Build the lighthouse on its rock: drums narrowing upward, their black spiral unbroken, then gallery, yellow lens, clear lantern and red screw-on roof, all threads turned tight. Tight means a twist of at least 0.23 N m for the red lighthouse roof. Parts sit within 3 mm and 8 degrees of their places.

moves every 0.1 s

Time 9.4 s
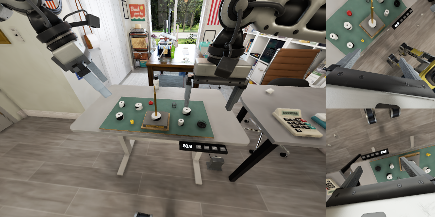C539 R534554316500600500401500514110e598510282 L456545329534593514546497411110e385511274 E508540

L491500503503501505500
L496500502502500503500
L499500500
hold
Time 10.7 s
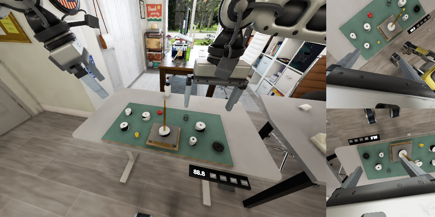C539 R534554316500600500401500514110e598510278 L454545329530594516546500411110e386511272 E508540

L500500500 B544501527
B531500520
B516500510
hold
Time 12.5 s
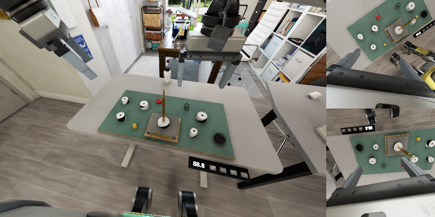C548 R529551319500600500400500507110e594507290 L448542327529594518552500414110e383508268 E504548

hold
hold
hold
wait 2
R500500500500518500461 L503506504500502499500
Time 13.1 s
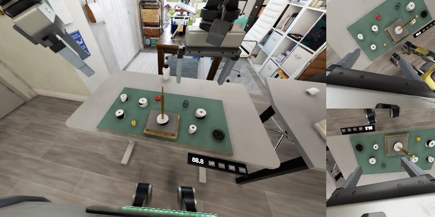C548 R528551319500600500400500507110e594506291 L447542327529594518552500415110e382508267 E504549

R500500500500537500500 L507513508501505497492
R500500500500548500500 L512523514502510496500
R500500500500552500500e500489495 L516531519503513494488
R500500500500554500500 L519536522503515493500
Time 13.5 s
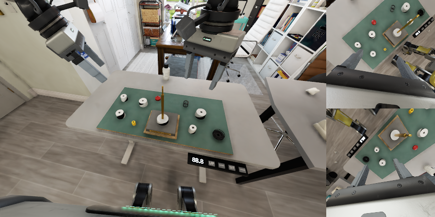C548 R528551319500600500432500573071e593503289 L453553334539591515538500407096e384511271 E504549

R500500500500554500500 L520538523503517492494
R500500501500554500500e499489495 L521539524503517492500
R500500501500553500500 L520539523502516491493
R500500500500550500500 L520538523502516491500
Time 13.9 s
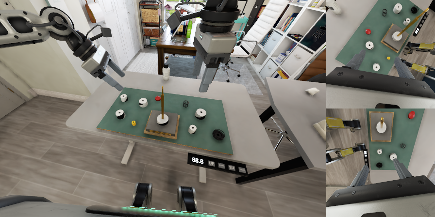C548 R528551319500600500505500600071e593499287 L462570344553585506513499401083e388517282 E504549

R500501500500543501500 L520538523501517491494
R502505502501527502500 L520539522500517492500
R505510504502513504500 L520539522500517492494
R508519507503508508500e518510493 L519539520500516492500e533529529
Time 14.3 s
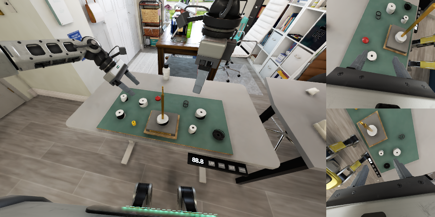C548 R529554320496600502540500592071e595498286 L471587354563578491487499401071e399528295 E504549

R511527511505509511500 L516539517500515492496e537530527
R513531513507511512500 L512536513500513493500
R514532514507512513500 L508533509499510495500
R514532514508512513500 L503524504499506497500
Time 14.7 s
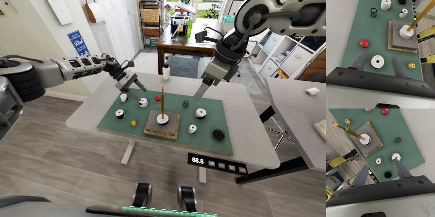C548 R535568326479597514555500583071e606507281 L476602358567571478470499405067e415541304 E504549

R514532515509512512500 L501515502500503499500
R514531515509512511500 L500507501
R515532515509512511500
R516532515510512511500
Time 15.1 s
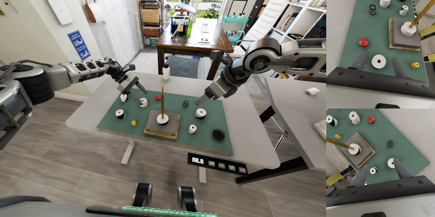C548 R542582333467589532570500572071e616518274 L476605358567571477468500405067e418544305 E504549

R516531515511512510500
R514531514511512509500e512520487
R513532513511512509500e508523490
R510532511511510508500e507526492
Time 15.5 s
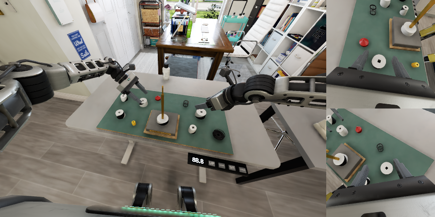C548 R548595339463577552581500558071e621527269 L476604359567571478469500405067e418543305 E504549

R507530508509508506500
R504521504506506504500
R503514502503503502500
R501506501
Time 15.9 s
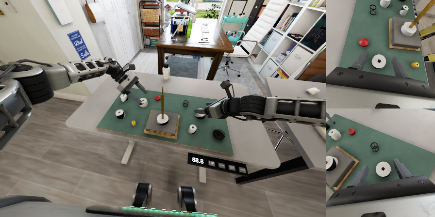C548 R549604341463571560585501552071e622537267 L476604359567571478469500405067e418544305 E504549

R500502501
hold
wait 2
R500503500500501500496
R500507501
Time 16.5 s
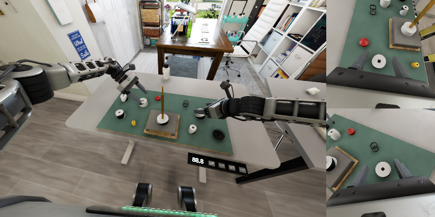C548 R549604341463571560585500552071e622538267 L476604359567571478469500405067e418544305 E504549

R501513501500500500496
R501517501501499500495
R500519500
R499516500500500500496
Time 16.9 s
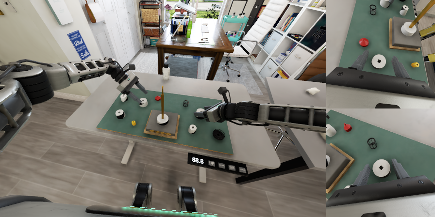C548 R549612341463570561585500553062e621542268 L476604359567571478468500405067e418544305 E504549

R500512500
R501507500e498500503
Re499498502
hold
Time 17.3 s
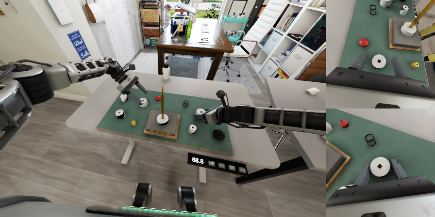C548 R550615341463571560585500552058e621543269 L476604359567571478469500405067e418544305 E504549

hold
R500500500500500500496
hold
R500500500500500500496
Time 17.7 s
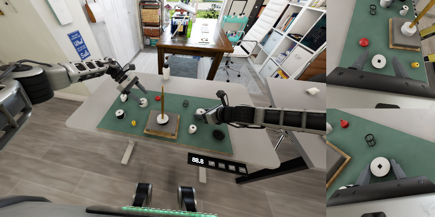C548 R550615341463571560585500552054e621543269 L476605359567571478469500405067e418544305 E504549

hold
R500500500500500500496
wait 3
R499494500
R499487500
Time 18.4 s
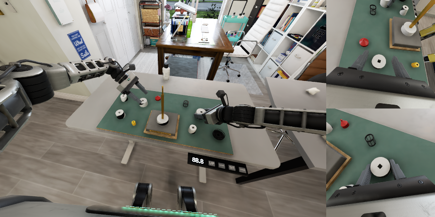C548 R549614341463571560585500552051e621543268 L476605359567571478468500405067e418544305 E504549

R497478499500497500500
R495472498500494500500
R492470498500489500500
R488471497500485500500
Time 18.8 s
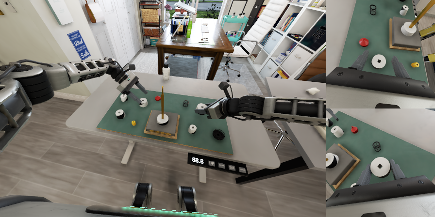C548 R548605341459571558582500558051e622535268 L476605359567571478468500405067e418544305 E504549

R486472496500483500500
R485474496500482500500e496477504
R485475496500482500500e498491502
R484475495500481500500e499497501
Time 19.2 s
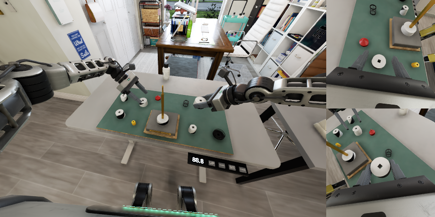C548 R542593339446571545564500577051e621525270 L476604359567571478468500405067e418543305 E504549

R484475495500481500500 L500500500
R483474494500481500500
R484474494500481500500
R485475493500481501500
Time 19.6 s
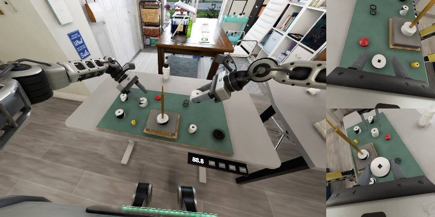C548 R535581336436571528540500591051e619525272 L476604359567571478469500405067e417543305 E504549

R485475494500481501500
R485475494501481500500
R485475494501481500500
R485475494500482500500
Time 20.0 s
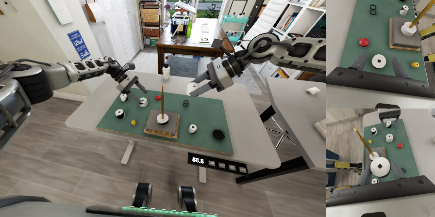C548 R528570334430571509513500599051e615524277 L476604359567571478469500405067e417543305 E504549

R485475494500482500500
R485476494500481500500
R484478494500481500500e480491519
R481480494500482500500
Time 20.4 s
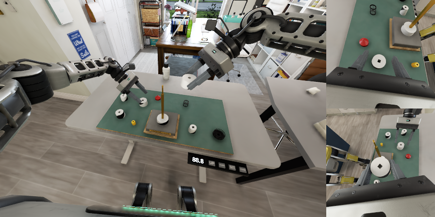C548 R521559331430570486481500598051e608522285 L476604359567571478468500405067e418543305 E504549

R479483493500482500500
R477487493500482500500
R475491493500482500500
R474495492500482500500
